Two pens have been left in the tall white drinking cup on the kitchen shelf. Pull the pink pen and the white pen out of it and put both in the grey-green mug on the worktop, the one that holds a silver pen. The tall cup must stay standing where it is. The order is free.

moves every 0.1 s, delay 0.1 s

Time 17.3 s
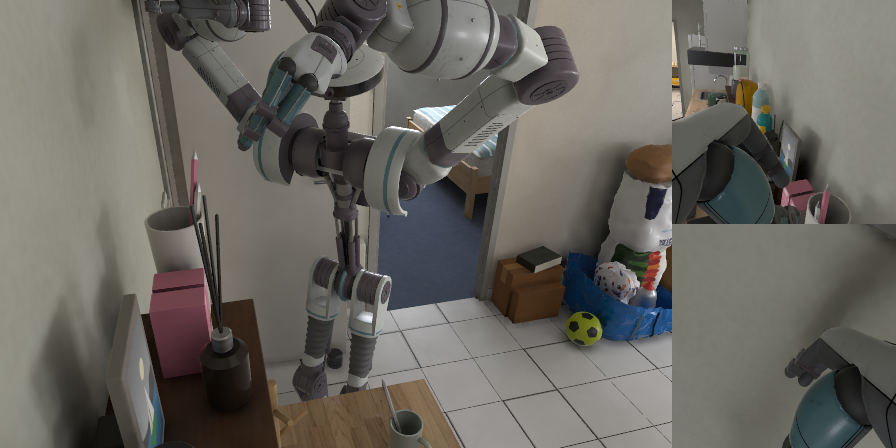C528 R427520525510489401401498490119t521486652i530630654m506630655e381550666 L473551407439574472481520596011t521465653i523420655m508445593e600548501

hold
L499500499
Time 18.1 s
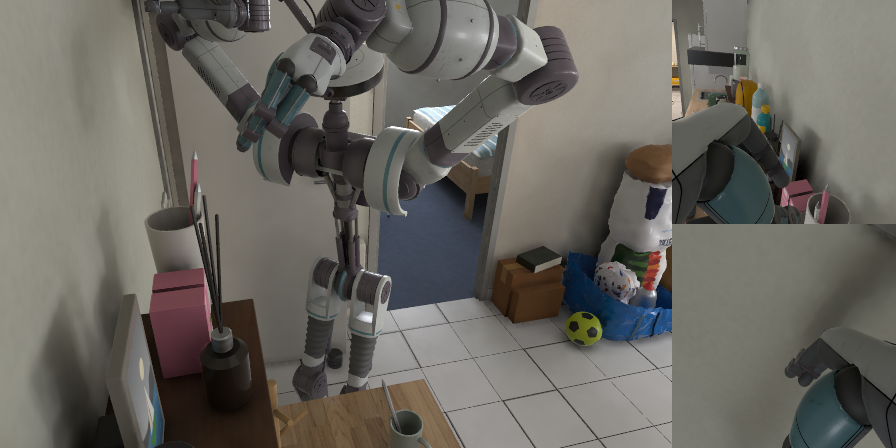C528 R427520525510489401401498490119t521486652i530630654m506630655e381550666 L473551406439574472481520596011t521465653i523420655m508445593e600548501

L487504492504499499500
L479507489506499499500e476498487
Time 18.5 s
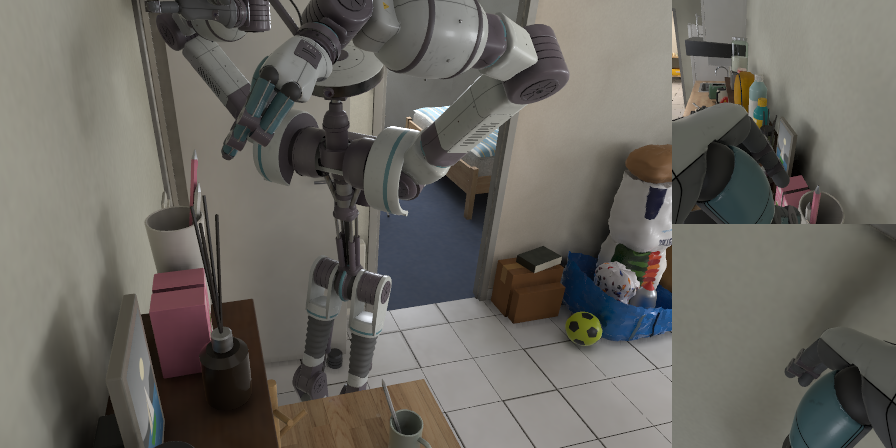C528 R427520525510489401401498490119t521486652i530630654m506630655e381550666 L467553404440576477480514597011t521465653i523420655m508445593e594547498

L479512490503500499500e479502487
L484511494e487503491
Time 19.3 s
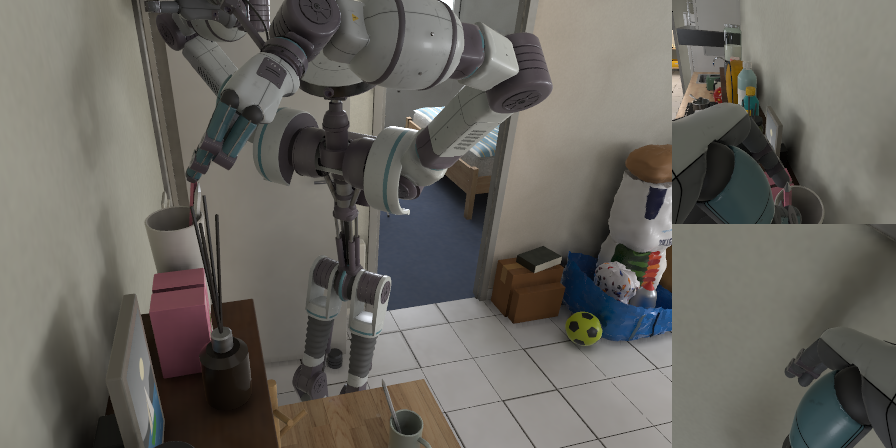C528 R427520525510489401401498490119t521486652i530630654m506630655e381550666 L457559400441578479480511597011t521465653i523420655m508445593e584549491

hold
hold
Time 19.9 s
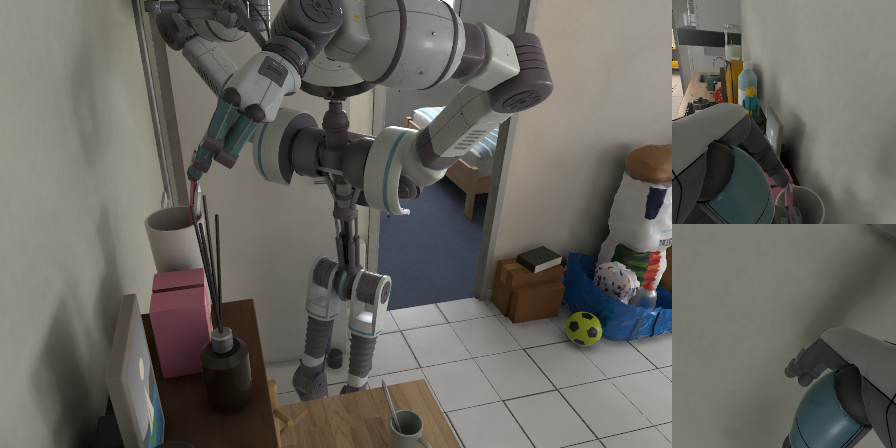C528 R427520525510489401401498490119t521486652i530630654m506630655e381550666 L458558400441578479480511597011t521465653i523420655m508445593e585549491

hold
hold
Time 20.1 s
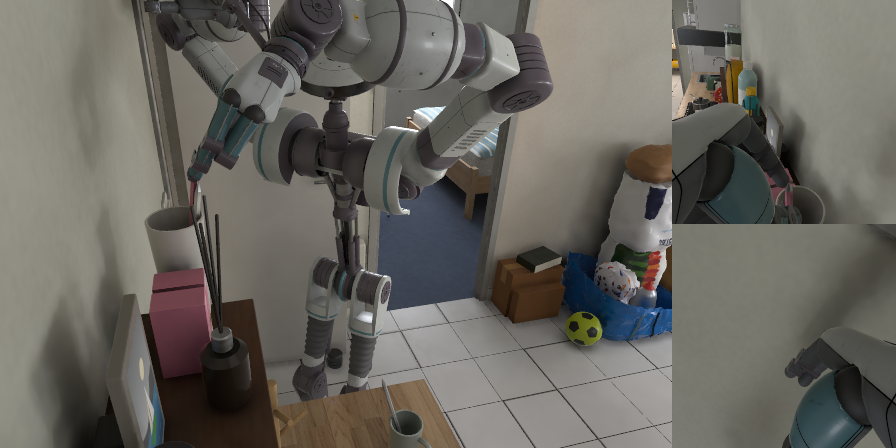C528 R427520525510490401401498490119t521486652i530630654m506630655e381550666 L458558400441578479480511597011t521465653i523420655m508445593e585549491

L499500500t500498500i500501500
L498500500t500496500i500504500
L498500499
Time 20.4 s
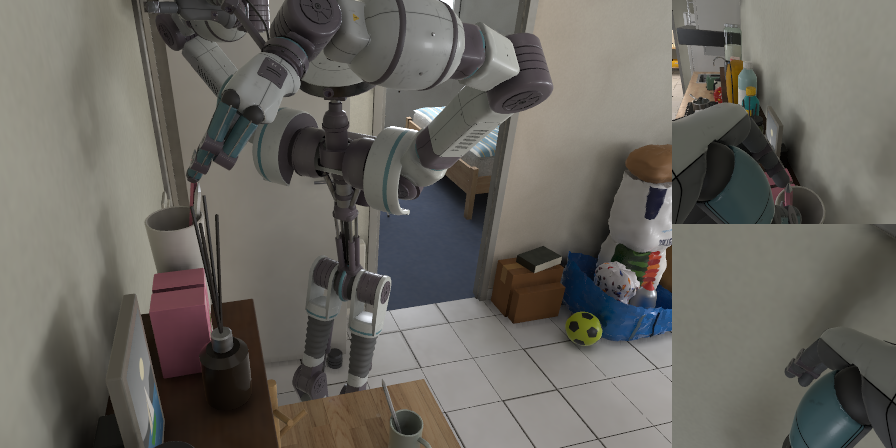C528 R427520525510490401401498490119t521486652i530630654m506630655e381550666 L458558400441578479480511597011t521465653i523420655m508445593e584549491

Lt500497500i500504500
Lt500497500i500504500
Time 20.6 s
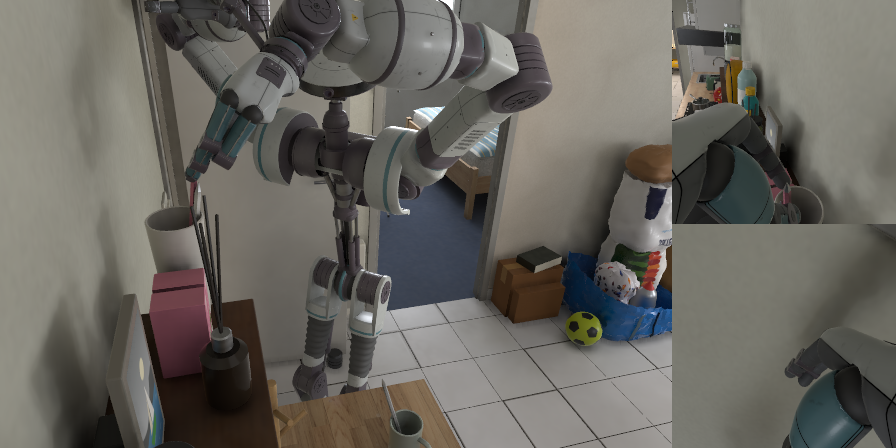C528 R427520525510489401401498490119t521486652i530630654m506630655e381550666 L457558400441578479480511597007t521462653i523422655m508446593e584549491

Li500504500
Lt500497500i500504500
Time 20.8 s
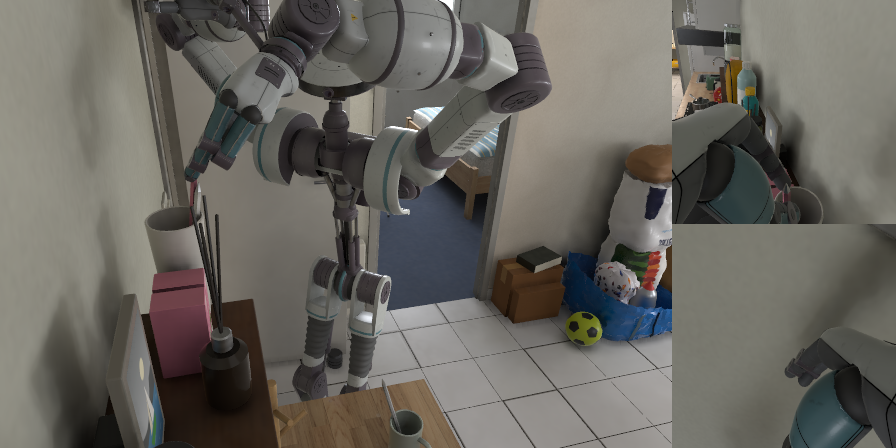C528 R427520525510490401401498490119t521486652i530630654m506630655e381550666 L457558400441578479480511597004t521460653i524425655m508446593e584549490

Lt500497500i500504500
Lt500497500i500504500
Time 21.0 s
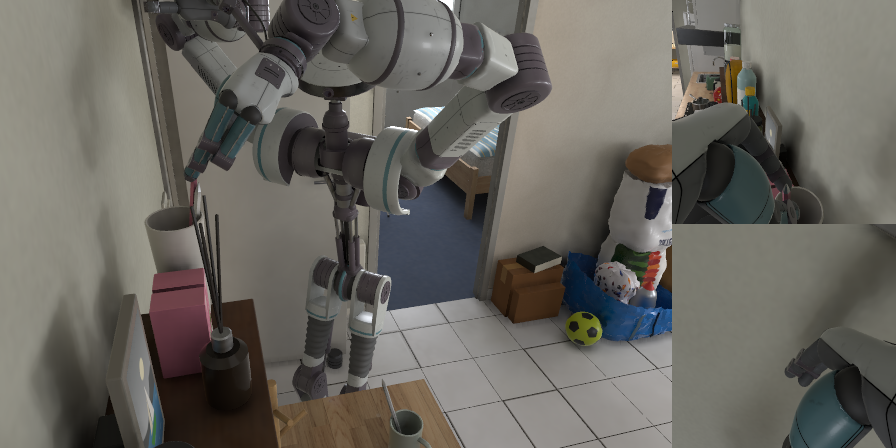C528 R427520525510490401401498490119t521486652i530630654m506630655e381550666 L457558400441578479480511597001t521458653i524428655m508446593e584549490

L500499500t500497500i501505500
L499494501t500501500i500501500
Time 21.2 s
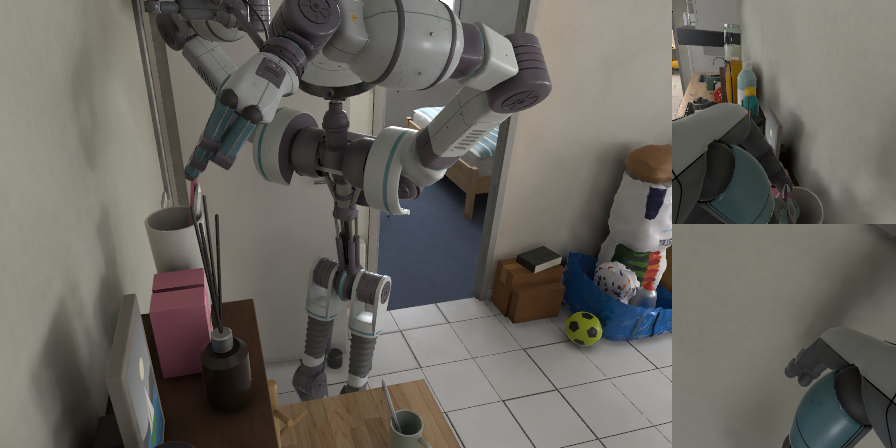C528 R427520525510489401401498490119t521486652i530630654m506630655e381550666 L457558400441578479480511597000t521457653i524430655m508446593e584549491

L499487501t501497499i501504498m500500499
L500477501500500501500t501492498i501508497m500501496
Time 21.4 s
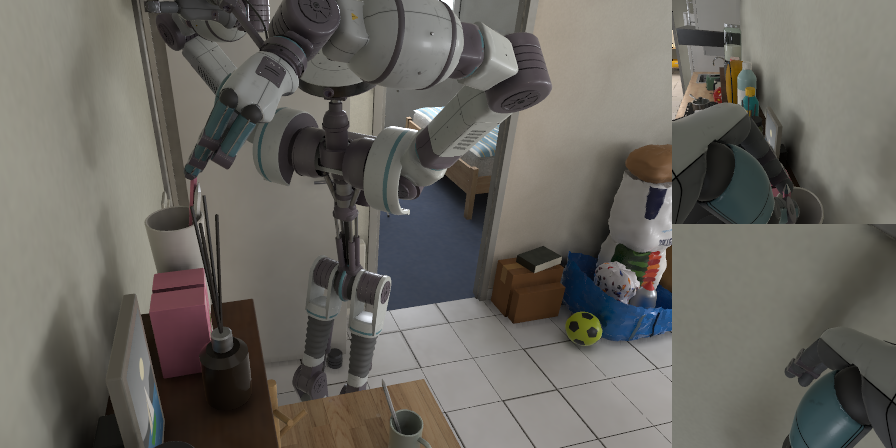C528 R427520525510490401401498490119t521486652i530630654m506630655e381550666 L457558400441578479480511597000t521457653i524431655m508446593e584549491

L501470500500500502500t501490497i502509497
L503464500499500503500t501493498i501505498m500500496
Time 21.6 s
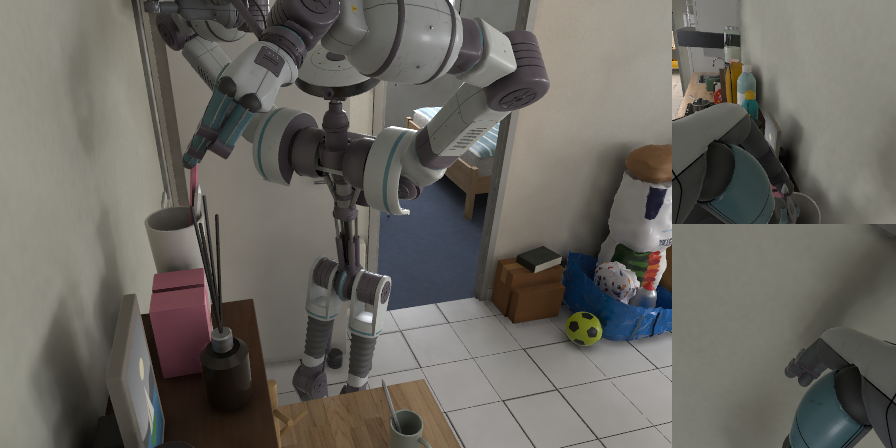C528 R427520525510490401401498490119t521486652i530630654m506630655e381550666 L457554400441578479480511597000t522455653i525433654m508446591e583548491

L504462498499500503500t500496499i500503499m500500496
L507460498499500504500t500498500i500502500m500500496
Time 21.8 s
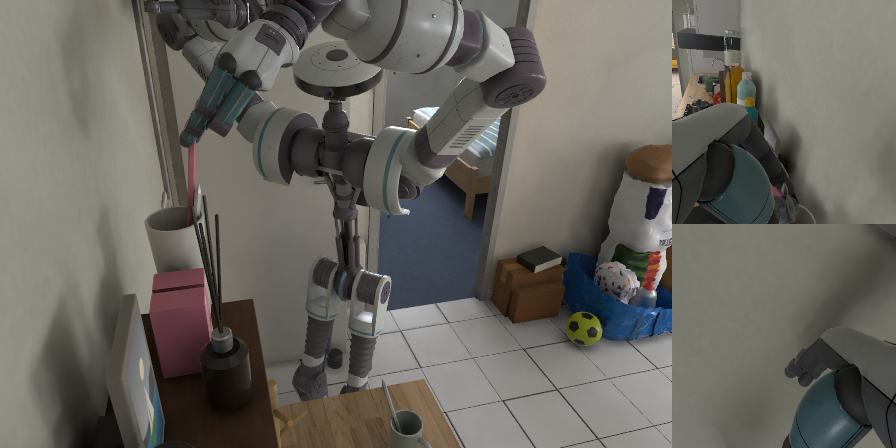C528 R427520525510489401401498490119t521486652i530630654m506630655e381550666 L457546400439577479480511597000t522454652i525433654m508446589e581547492

L509458498499500504500m500500496
L512456499499500504500t501497499
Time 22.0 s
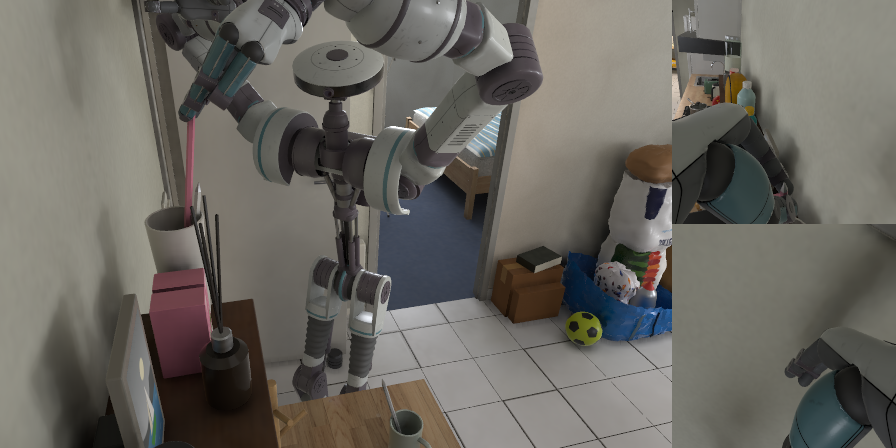C528 R427520525510489401401498490119t521486652i530630654m506630655e381550666 L458538400437575479480511597000t521455653i525432655m508446586e580545493

L514456500499500504500t501496499i501504499m500499498
L518463499
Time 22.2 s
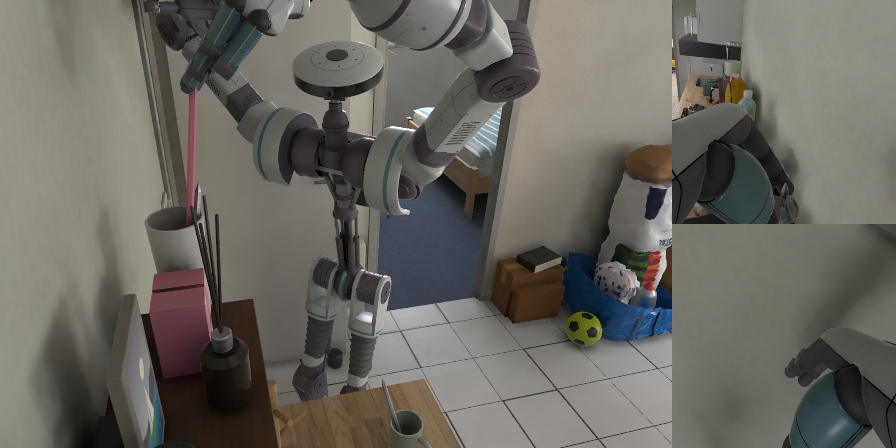C528 R427520525510490401401498490119t521486652i530630654m506630655e381550666 L460529399435573479480511597000t521455653i525433655m508446584e579544494

L520471497
L517481496499500501500
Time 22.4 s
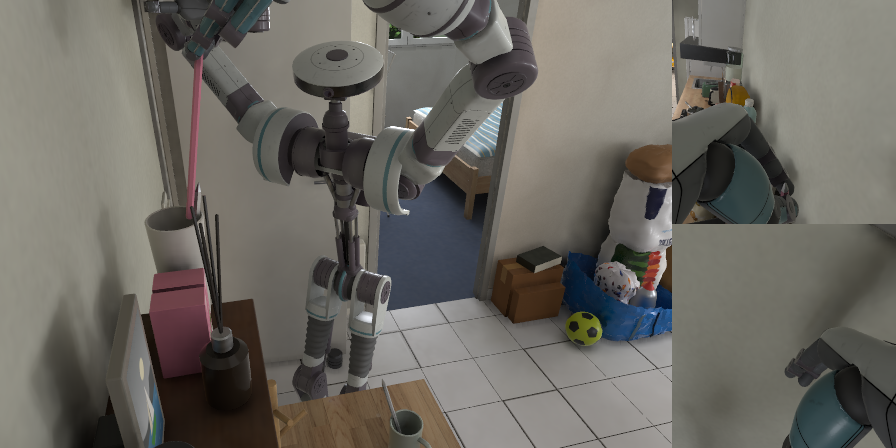C528 R427520525510489401401498490119t521486652i530630654m506630655e381550666 L463521399434572479480511597000t521455653i525433655m508445583e578543495

L512489496
L507495497
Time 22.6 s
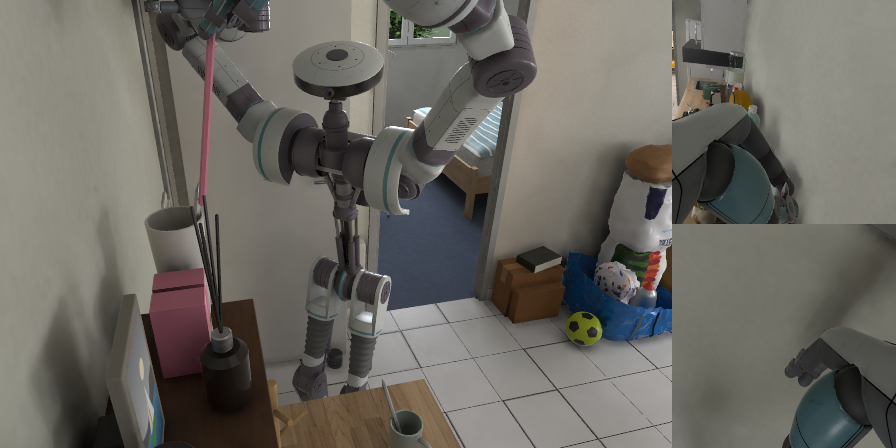C528 R427520525510489401401498490119t521486652i530630654m506630655e381550666 L467516399433571478480511597000t521455653i525433655m508445583e578543495

hold
hold
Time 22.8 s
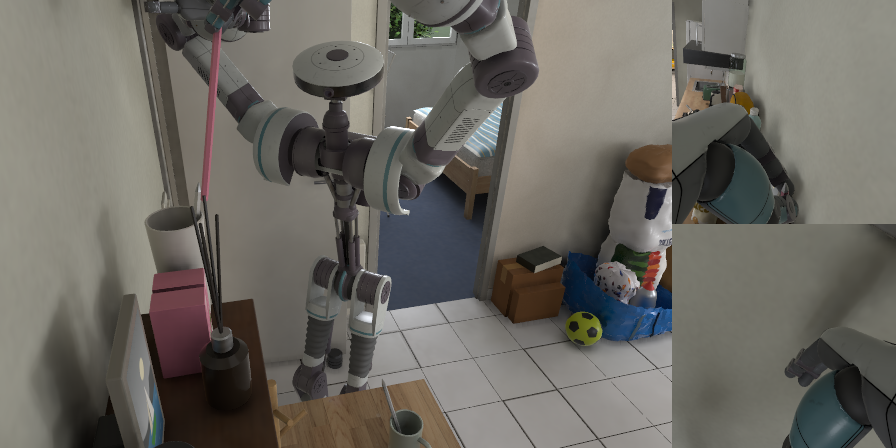C528 R427520525510490401401498490119t521486652i530630654m506630655e381550666 L469515398433571478480511597000t521455653i525433655m508445583e579543495

L499500501
hold
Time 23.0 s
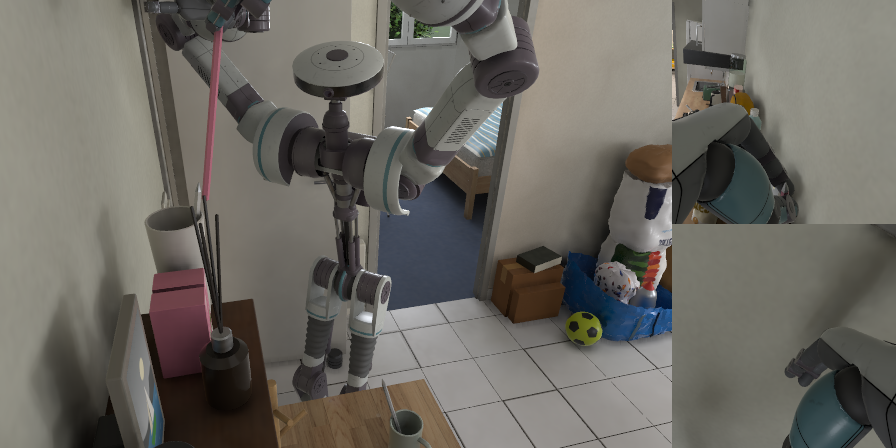C528 R427520525510490401401498490119t521486652i530630654m506630655e381550666 L469515398433571478480511597000t521455653i525433655m508445583e579543496

hold
hold
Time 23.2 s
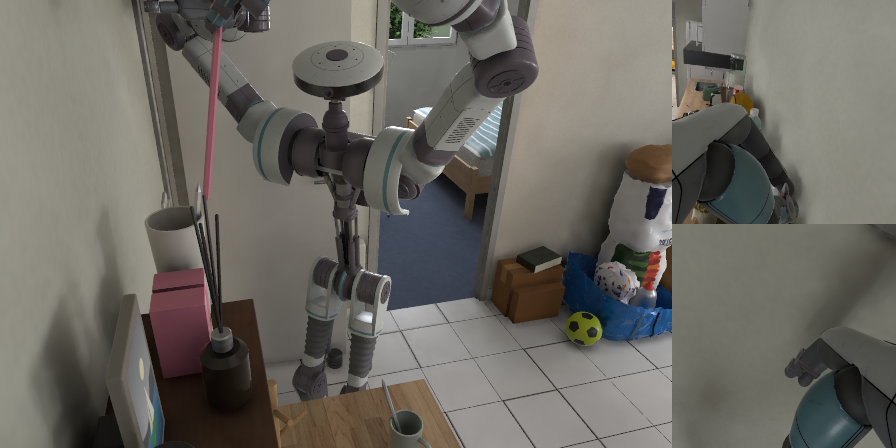C528 R427520525510489401401498490119t521486652i530630654m506630655e381550666 L469515398433571478480511597000t521455653i525433655m508445583e579543496

L499502498
hold
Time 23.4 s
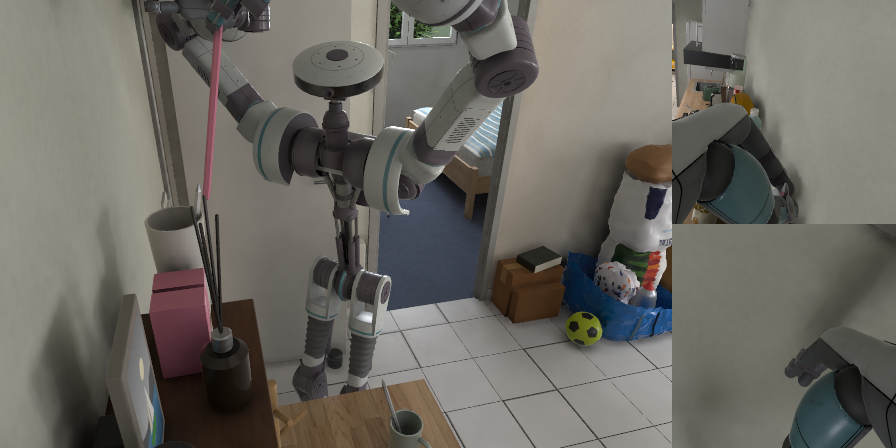C528 R427520525510489401401498490119t521486652i530630654m506630655e381550666 L469515398433571478480511597000t521455653i525433655m508445583e579543496

hold
hold
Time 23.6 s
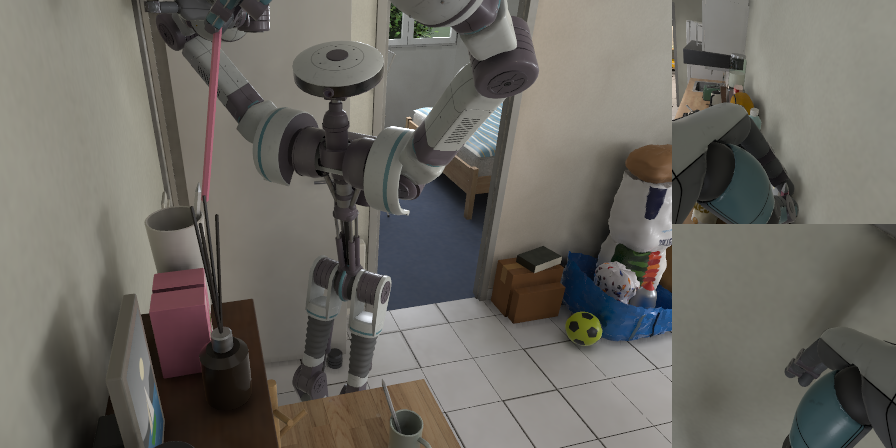C528 R427520525510490401401498490119t521486652i530630654m506630655e381550666 L469516398433571478480511597000t521455653i525433655m508445583e579543495

hold
hold
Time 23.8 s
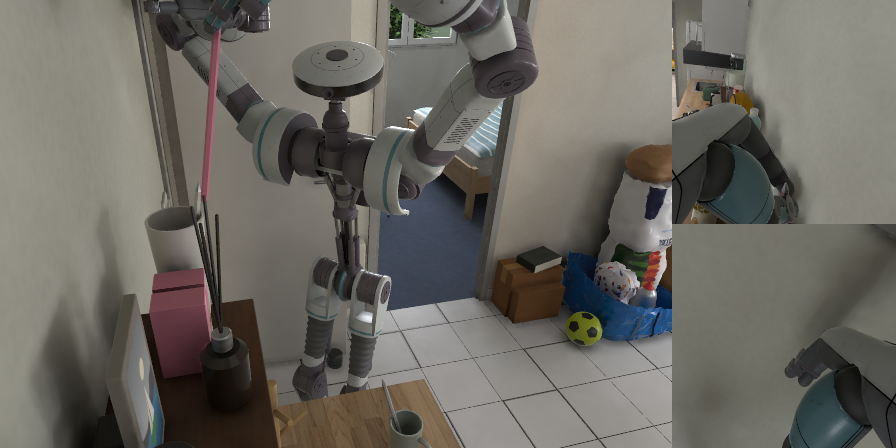C528 R427520525510490401401498490119t521486652i530630654m506630655e381550666 L469516398433571478480511597000t521455653i525433655m508445583e579543495

L509500498
L519500495
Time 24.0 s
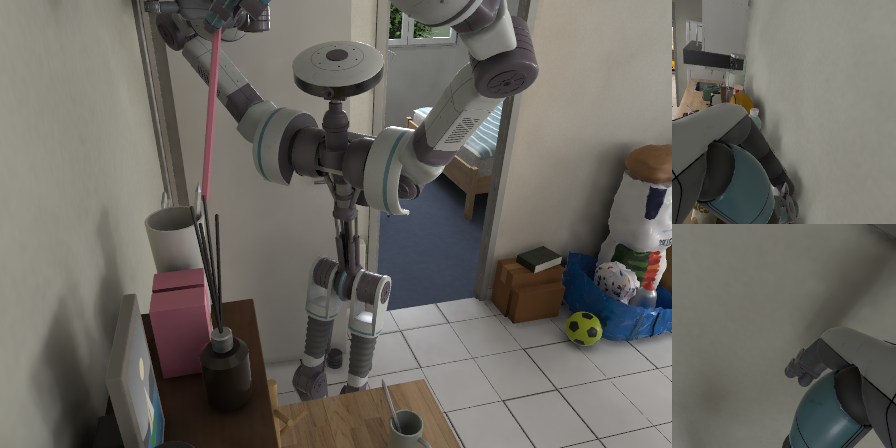C528 R427520525510489401401498490119t521486652i530630654m506630655e381550666 L469515398433571478480511597000t521455653i525433655m508445583e579543495

L535501494
L546504497t502495499i500503499
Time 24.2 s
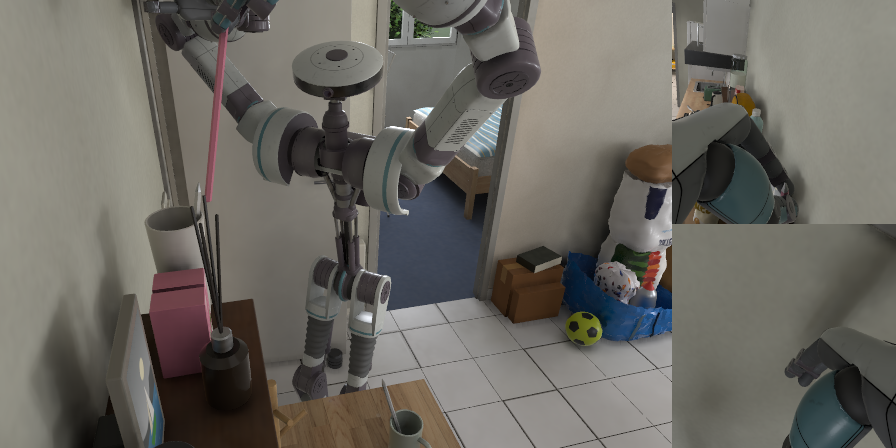C528 R427520525510489401401498490119t521486652i530630654m506630655e381550666 L472515397433571478480511597000t521455653i525433655m508445583e581544495

L553511503e544519501
L552518510
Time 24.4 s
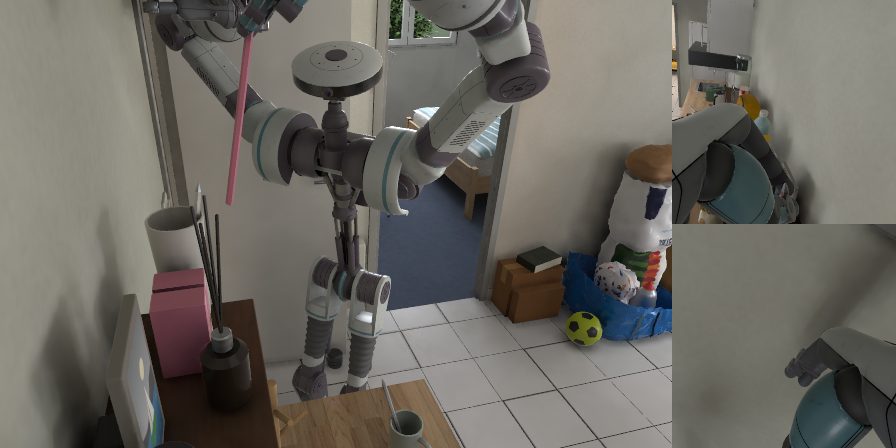C528 R426520525510490401401498490119t521486652i530630654m506630655e381550666 L480516396433571478480511597000t522455653i525433655m508445583e587546496

L545529516501501499500
L536537519501502497500i500505499
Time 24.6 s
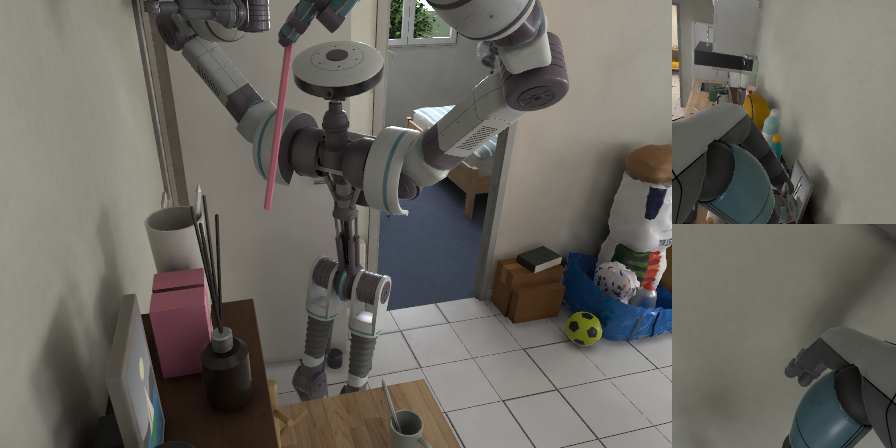C528 R427520525510489401401498490119t521486652i530630654m506630655e381550666 L488518397433571478480511597000t522454653i525432655m508445583e598551496

L526545521501503496500t502494498i501506498m500500498
L519548521502503496500t501493498i501508497m500499497
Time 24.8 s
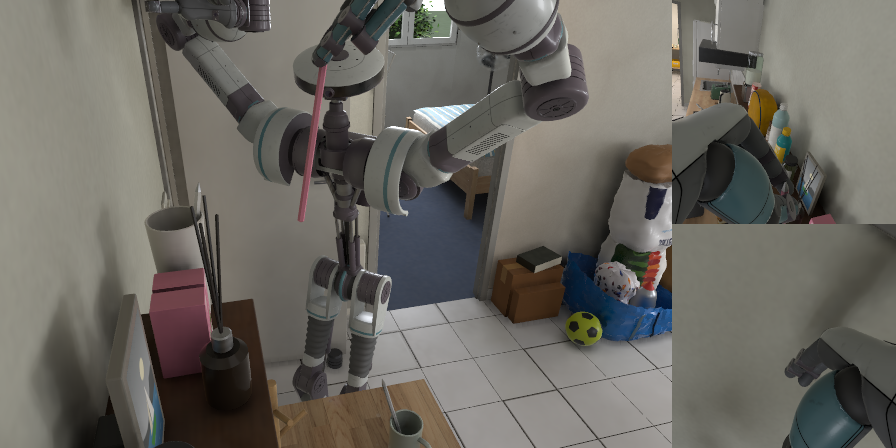C528 R428520525510489401401498490119t521486652i530630654m506630655e381550666 L499527402434571478481512597000t522454653i525432655m508445583e608556498

L515550522502503497500t501492498i501508497
L514550521502503496500t501491497i501508497m500499498
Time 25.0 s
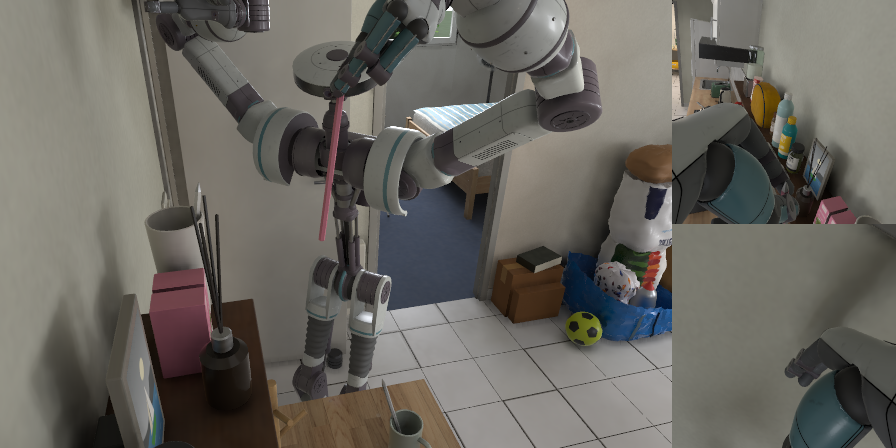C528 R427520525510490401401498490119t521486652i530630654m506630655e381550666 L504536406435573480483512598000t522454653i525433655m508445581e616563499

L514550522501503496500t502490497i502509497
L514550522502504496500e528537500
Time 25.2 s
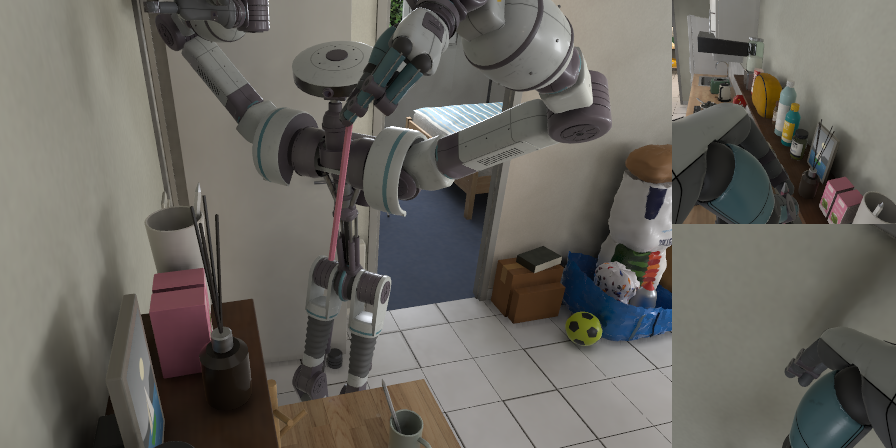C528 R427520525510490401401498490119t521486652i530630654m506630655e381550666 L507547410436575481484511598000t522454653i525433655m508444580e623569500

L513551522502504496500e527541499
L512552521502503496500
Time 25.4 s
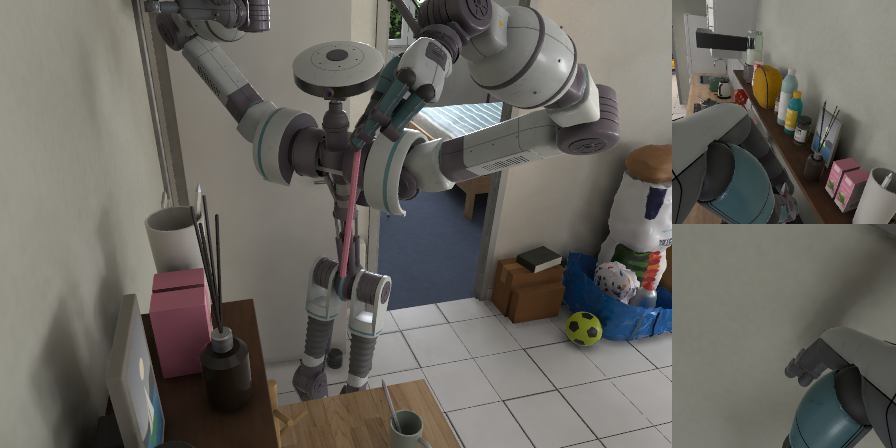C528 R427520525510489401401498490119t521486652i530630654m506630655e381550666 L510557415438576483487511598000t522454653i525433655m508444579e629576500

L512552521502503496500
L512550522502503497500
